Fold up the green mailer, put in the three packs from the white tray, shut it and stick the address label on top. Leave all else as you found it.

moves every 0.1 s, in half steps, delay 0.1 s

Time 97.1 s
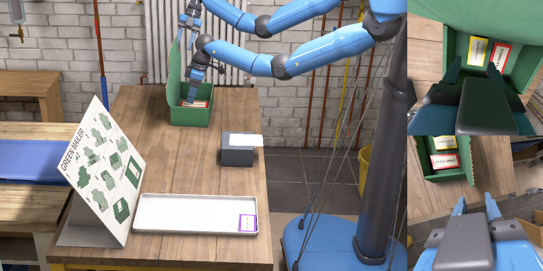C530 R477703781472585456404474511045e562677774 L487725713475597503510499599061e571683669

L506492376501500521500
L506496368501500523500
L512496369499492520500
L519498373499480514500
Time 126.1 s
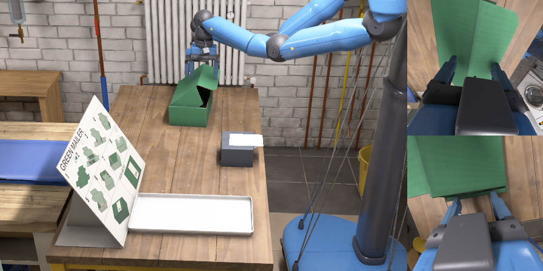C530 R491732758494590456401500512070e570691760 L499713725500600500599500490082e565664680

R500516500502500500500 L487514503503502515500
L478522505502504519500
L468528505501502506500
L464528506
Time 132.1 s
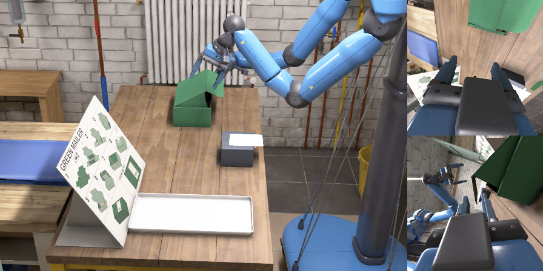C530 R514720753471488405455589502030e595706765 L498697682455589502589545496081e580697656

R498500465500500500470
R500500473
hold
hold
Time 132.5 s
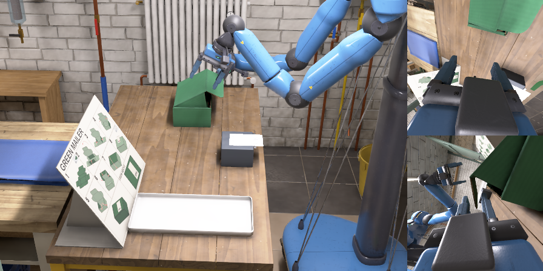C530 R514720747471488405455589502030e596708762 L498697682455589502589545496081e580697656

hold
hold
hold
hold
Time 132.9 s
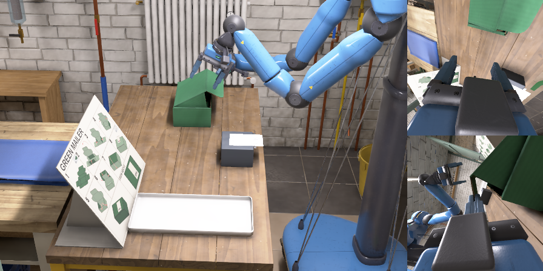C530 R514720747471488405455589502002e596708762 L498697682455589502589545496081e580697656

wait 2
R496486499500500492500
R492472500498500481500
R490468500499500477500
R488468499499500479500 L501500506
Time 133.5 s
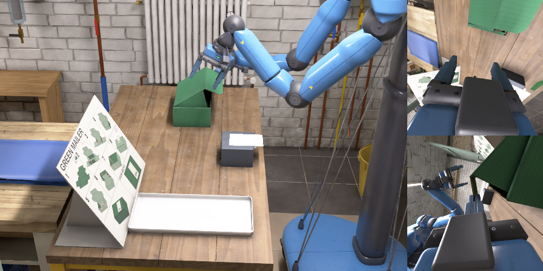C530 R512715747470491405466594501002e597708762 L498697682455589502589545496081e580697656

R488470499498500481500 L503496548500498498500
R487478501500500490500 L505492594499498494500
R487502503500500527500 L507494612500500490500
R487526503502500564500 L507498610501500486500
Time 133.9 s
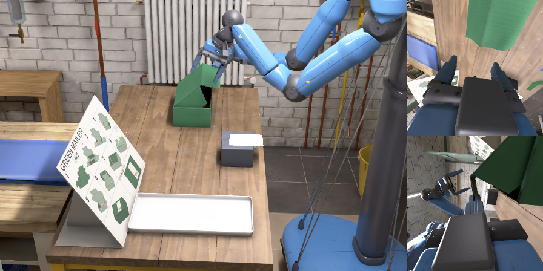C530 R510712747470490405466594501002e595707762 L499697699459591501591541497081e578691666

R485532501502500570500 L505508585500500484500
R484526500502502562500 L501518556500500482500
R484522498503502556500 L501522539501500480500
R490516498503502540500 L503526542500500475500
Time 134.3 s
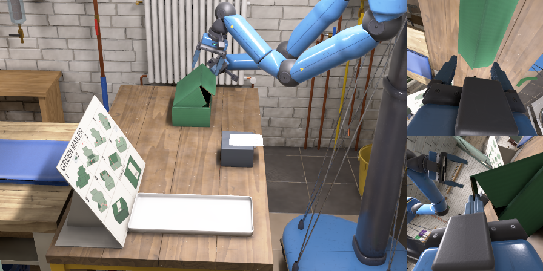C530 R506718748478478405425566502002e583699768 L500700714473596501596527497081e574682674

L504534546500500471500
R508496500501500486500 L503536548501500469500
R518488500500500457500 L503534548499500469500
R523480499497500440500 L503532533501500478500
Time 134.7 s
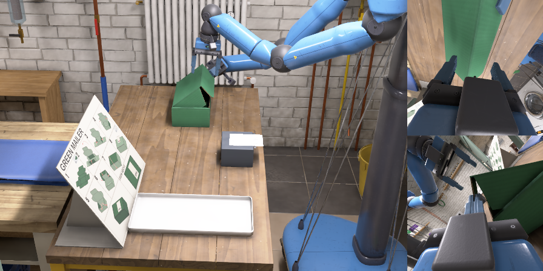C530 R507718747477479405427569503002e583699768 L500707723493600500600507497081e569673678

R523474499497500434514 L499530512
R516478500497500450500 L496522499
R506488499499500479500 L499508498500500500500
R500496498499498496500
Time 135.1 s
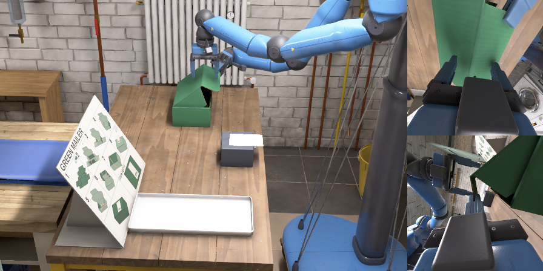C530 R511714747470489405461592502008e596707762 L500713726500600500600500497081e565665681

R500500500
hold
hold
R502496519500500498500
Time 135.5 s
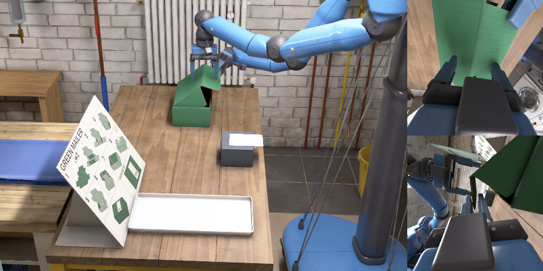C530 R510714748470489405461592501016e595707762 L500713726500600500600500497081e565665681

R503496548501500494540
R491504555521500509540
R474518541552498533540
R462526530571492547540
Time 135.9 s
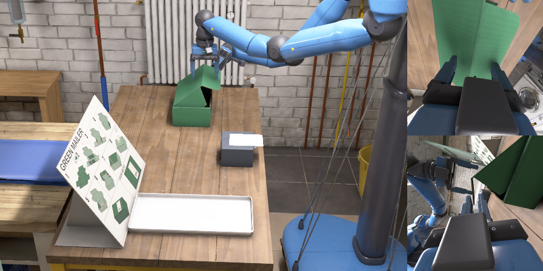C530 R508715757471504404453586518024e590703768 L500713726500600500600500497081e565665681

R459528527575484550540
R458528523575474548532
R457530517574466546500
R458530505571456541500
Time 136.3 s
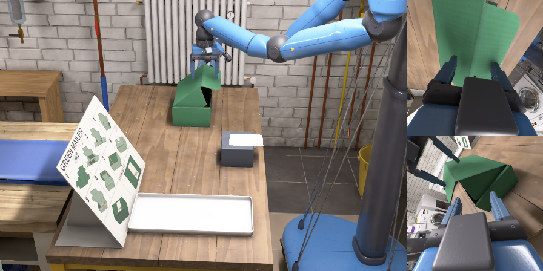C530 R499722763479547414421543543070e580695772 L500713726500600500600500497081e565665681

R463528489565448538500
R468526478560442534500
R473524473557438528500
R482516479541452518500
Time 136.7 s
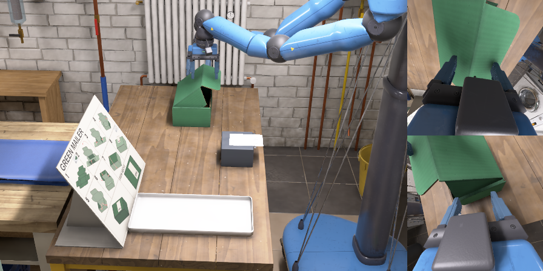C530 R491728759495579439401505513070e568688766 L500713726500600500600500497081e565665681

R492506490521476509500
hold
R501500502
hold
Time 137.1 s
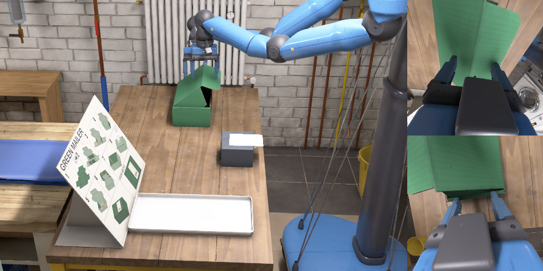C530 R490729758498584446400500503070e566687763 L500713726500600500600500497081e565665681

hold
hold
hold
hold
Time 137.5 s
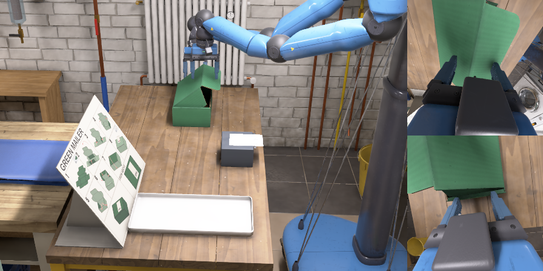C530 R490729758498584446400500503070e566687763 L500713726500600500600500497081e565665681

R500498498 L500498500
hold
hold
R500500500502500500500
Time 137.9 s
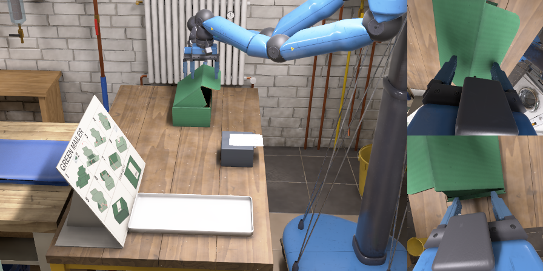C530 R490729758498584446400500503070e566687763 L500713726500600500600500497081e565665681

R502508500514502501500
R502516500525504500500
R502522499517504498500
R502522500506502499500 L500500498
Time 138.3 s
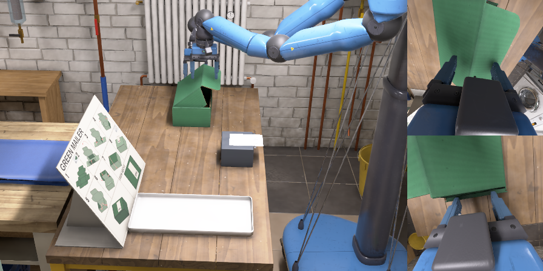C530 R490732758498590456400500505070e567689760 L500713726500600500600500497081e565665681

R502520500 L494508499501502504500
L487516501500504508500
L483520502500504508500
L481520502500502508500
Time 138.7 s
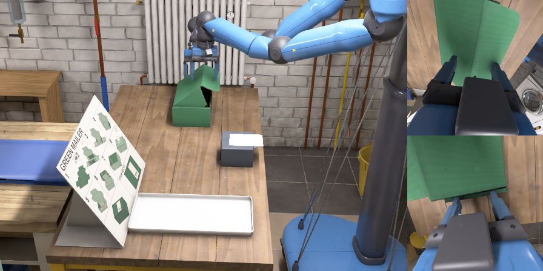C530 R490732758498590456400500506069e567688760 L499715726495600501600505495082e566667680

L479518501
L477518501
L475516502
L473516502500500502500
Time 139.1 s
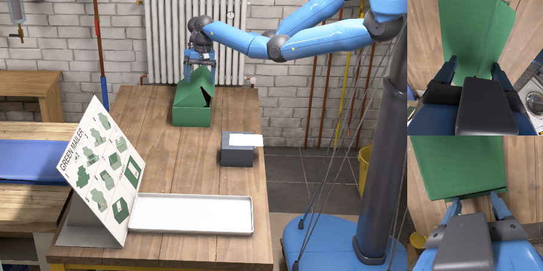C530 R490732758498590456400500506069e567688761 L495719726494600501600507495082e564663680

L475512502501500506500
L479508503500500508500
L483506502500500508500
L487506503
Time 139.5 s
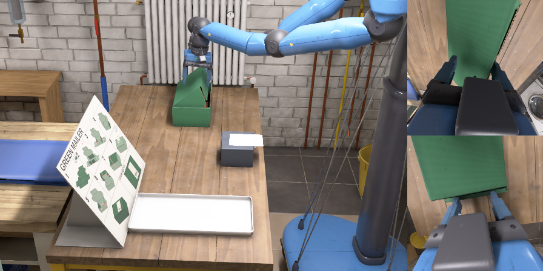C530 R490732758498590456400500506070e567688761 L491720726489599501599511495082e563661681

hold
hold
hold
L497516503499502504500
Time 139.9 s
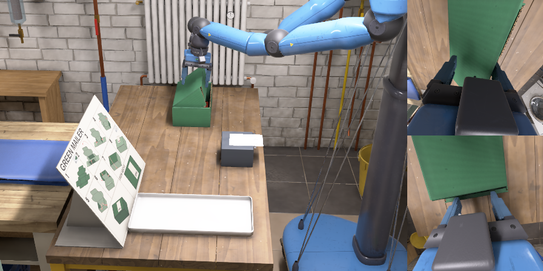C530 R490732758498590456400500506070e567688761 L490720726489599501599511495082e563660681

L501528504500504508500
L507530504502502517500
L514524503502500525500
L522516501501500521500
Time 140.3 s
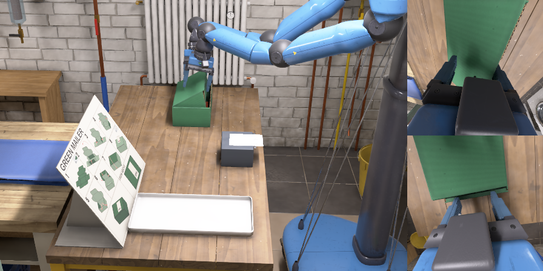C530 R490732758498590456400500506070e567688761 L493725726477597502597523494082e570674679

L533498499499500498500
L537494500498500481500
L529510500
L520528501
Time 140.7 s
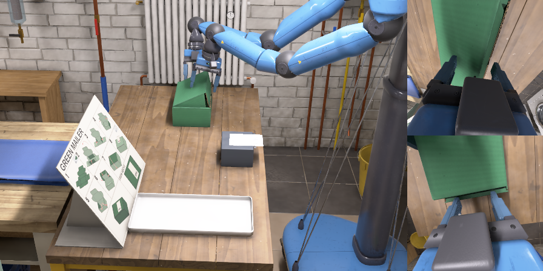C530 R490732758498590456400500506070e567688761 L500725726481598502598519494082e573679678

L515534499
L508528500
L504526501
L502522500
